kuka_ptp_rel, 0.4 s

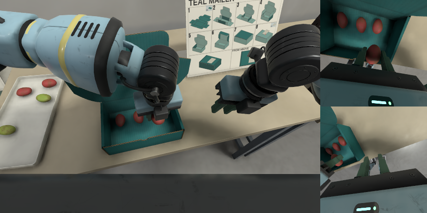R joints 111 53 -82 132 82 -83 79, 407 -170 939, 15 18 -97, 1 -98 -18, 26. L joints 122 14 -102 112 -97 81 -68, 412 9 894, 13 3 -99, 23 -97 0, 39. Torso joints 407. Base. Camera 183 0 1298, 54 0 -84, 0 -100 0

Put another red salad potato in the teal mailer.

R: PTP_REL {A1 0.00, A2 0.07, A3 0.01, A4 0.06, A5 0.00, A6 0.02, A7 -0.01}
L: PTP_REL {A1 -6.61, A2 -1.37, A3 -5.31, A4 -3.05, A5 -8.05, A6 -4.27, A7 0.83}
L: GRIP(29.3)
